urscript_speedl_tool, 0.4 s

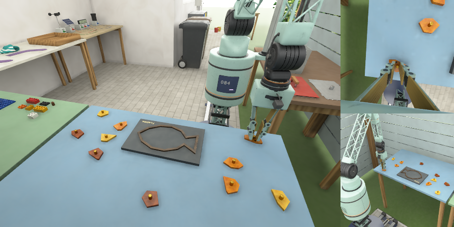R 369 511 559, 0 100 0, -97 0 26, 17. Base. Camera 546, 0 58 82, 100 1 0

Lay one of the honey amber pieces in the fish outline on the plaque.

speedl(in_tool([0.000, 0.004, -0.010, 0.00, 0.00, 0.00]), a=5)
rq_move(245)
set_base([0.000, 0.000, 0.000])
